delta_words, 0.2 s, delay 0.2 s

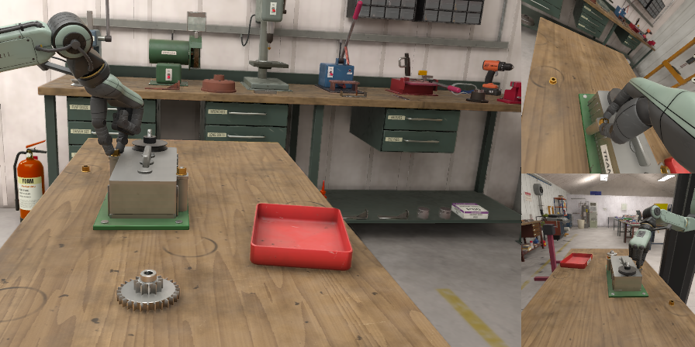R -299 260 1111, 0 100 0, 53 0 85, 3, tips 19 41 148, 21 71 150, 8 54 75, -13 52 67. Base. Camera 364, 1 26 96, 100 -6 0

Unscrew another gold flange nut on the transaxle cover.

R near 1 ccw 31 close 2t502511497i502485495m500500500r500500500 B500500500
